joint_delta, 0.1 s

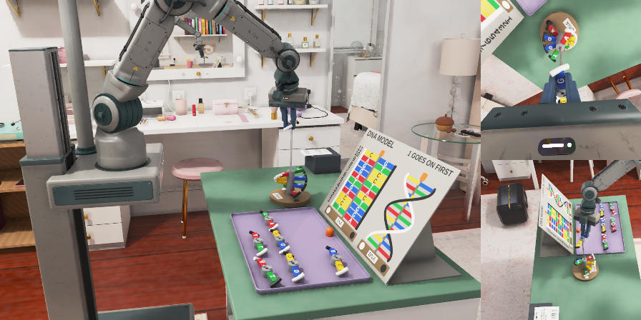R joints 36 30 40 104 -3 45 -62, 580 14 1018, 14 28 -95, -89 46 0, 13. Torso joints 533. Base. Camera 259 -1268 1319, 12 95 -30, 99 -13 -2

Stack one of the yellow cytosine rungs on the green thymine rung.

R487535481522482446500487 B500500500
